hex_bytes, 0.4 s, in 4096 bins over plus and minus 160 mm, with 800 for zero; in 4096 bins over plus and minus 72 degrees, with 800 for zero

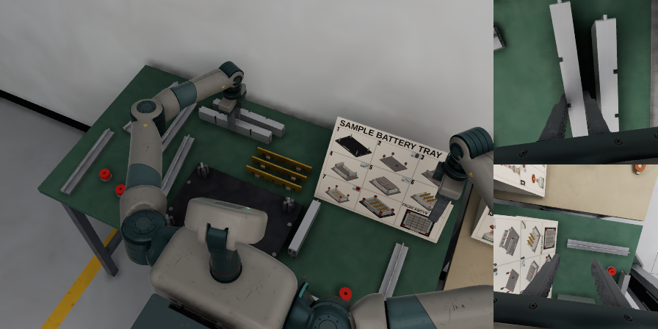R 462 1127 656, 0 100 0, -45 0 -89, 60. L -93 1429 1205, 0 100 0, 45 0 89, 28. Base. Camera 1455, -3 81 58, 100 3 0

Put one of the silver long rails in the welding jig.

7FC7FC8018008008008727FA7F95E3800800800DC6800800800
